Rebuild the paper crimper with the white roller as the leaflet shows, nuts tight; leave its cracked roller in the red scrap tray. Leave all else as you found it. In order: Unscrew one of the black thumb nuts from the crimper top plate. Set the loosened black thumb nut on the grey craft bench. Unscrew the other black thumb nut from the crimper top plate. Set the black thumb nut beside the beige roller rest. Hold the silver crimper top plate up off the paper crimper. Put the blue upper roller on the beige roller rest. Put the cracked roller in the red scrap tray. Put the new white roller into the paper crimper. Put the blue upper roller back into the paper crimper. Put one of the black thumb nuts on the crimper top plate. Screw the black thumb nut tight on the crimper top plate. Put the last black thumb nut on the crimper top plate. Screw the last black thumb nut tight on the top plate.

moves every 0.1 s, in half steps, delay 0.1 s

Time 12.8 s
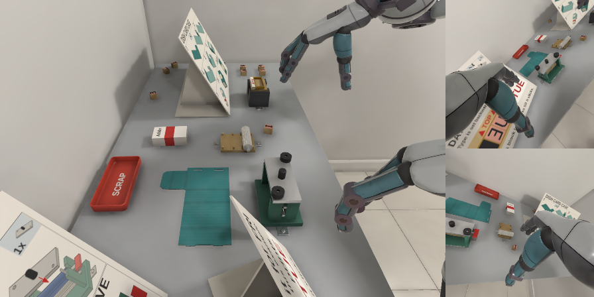C539 R557566399500600500406500535119t521486652i530630654m506630655e651542478 L560570297500600500593500464119t521514652i530370654m506370654e632582208

hold
Ri499500500m500498500
Ri497500500m500476498
Ri494500500m501446482
Ri493500499m502433454
Rm502450448
Rm502478462
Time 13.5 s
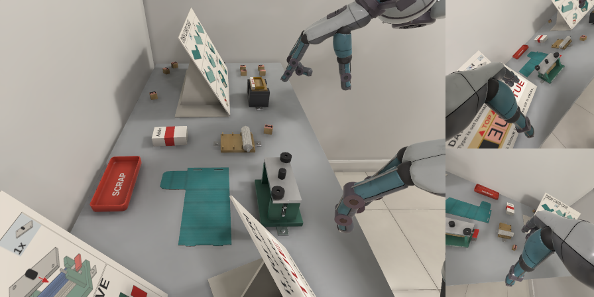C539 R557566399500600500406500535087t521486652i523626654m507560614e651542478 L560570297500600500593500464119t521514652i530370654m506370654e632582208

hold
Rm501498492
Rm500499494
Li499500500m500502500
Li497500500m500524498
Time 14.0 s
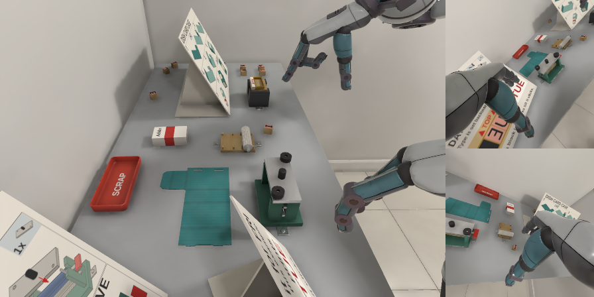C539 R557566399500600500406500535083t521486652i522625654m508554594e651542478 L560570297500600500593500464119t521514652i530370654m506370654e632582208

Li494500500m500554482
Li493500499m502567454
Lm503550448
Lm502522462
hold
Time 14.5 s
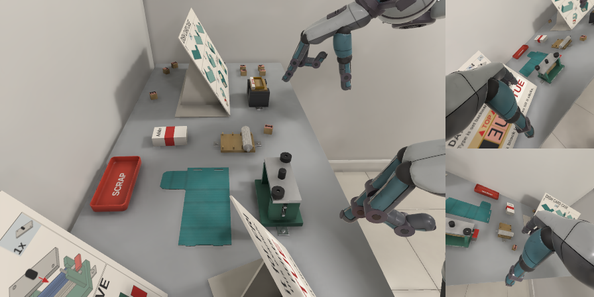C539 R557566399500600500406500535083t521486652i522625654m508554593e651542478 L560570297500600500593500464084t521514652i522374654m508444602e632582208

Lm500502492
Ri499499500 Li499501500m500500494
Rt500503501i499496500 L490504513500496500500t500497501i499504500
Rt500507501i500493500 L474512532500490500500t500493501i500507500
Rt500510501i500493499 L457520554500484500500t500490501i500507499
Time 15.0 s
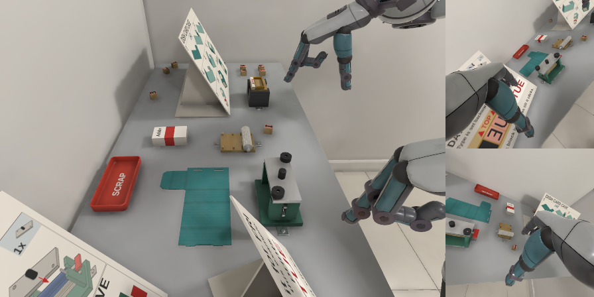C539 R557565399500600500406499535077t522489653i521619656m508554593e651542478 L558571300501600500595500467078t522511653i521381656m508445593e629583211

Rt500511501i500493499 L447526570500480500500t500489501i500507499
Rt500510500i500493499 L440530579500476500500t500490500i500507499
Rt500511500i500492500 L438530581500476500500t500489500i500508500
Rt500511500i500490500 L438530581500476502500t500489500i500510500
Rt500511500i500489500 L440530579500476502500t500489500i500511500
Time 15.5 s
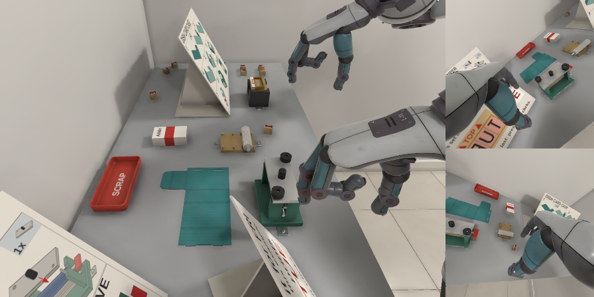C539 R557566399500600500406500535053t522506653i522606655m508554593e651542478 L544578318502600500599498486054t522494653i522394655m508445593e613589232

Rt500511500i500489500 L442532576500478502500t500489500i500511500
Rt500510500i500489500 L441534574500480502500t500490500i500511500
Rt500510500i501489500 L452536563500484502500t500490500i501511500
Rt500509500i501489500 L466538545t500491500i501511500
Rt500510500i501495500 L481528525t500490500i501505500
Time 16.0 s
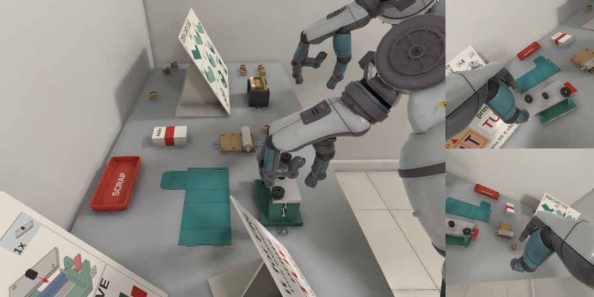C539 R557566399500600500406500535030t522521653i522589655m508554593e651542478 L531587335502600500600498501030t522479653i522411655m508445593e606592251

Rt500505500i500499500 Lt500495500i500501500
Rt501513498i502485497m500500498 Lt501488498i502515497m500500498
Rt500499500i500498500m500501500 L502502498t500501500i500502500m501500500
Rt500501500 L500502500t500498500
Rt499499500 Lt500492499i500505499m500501500
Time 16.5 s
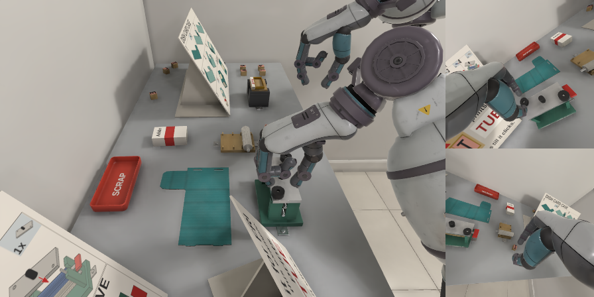C539 R557566399500600500406500535019t522529653i523583654m508555592e651542478 L530589336501600500600499501020t522471653i523417654m509445592e606593251

Lt499498500i499498500m500500501
Rt500502500
hold
L500502500
L498510500t500501500
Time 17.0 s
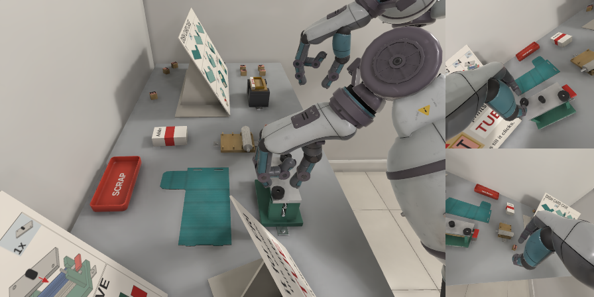C539 R557566399500600500406500535019t522531653i523585655m508555593e651542478 L530589336501600500600499501018t521469653i523415654m509445593e606593251

L496518499500502500500
L496526499
L496526499
L490518501
L482506504
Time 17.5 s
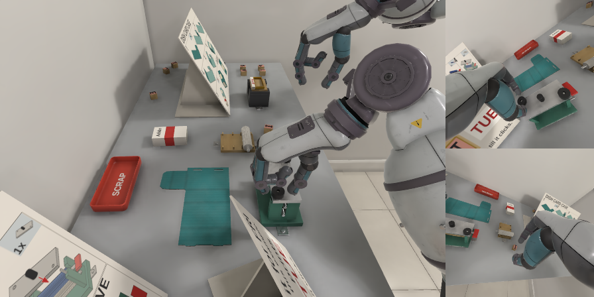C539 R557566399500600500406500535018t522531653i523585655m508555593e651542478 L529594336501600500600499500019t521469653i523415654m509445593e608594250

L476500519
L474500530
L463500525
L456500506t501494500
L459502481t500493499
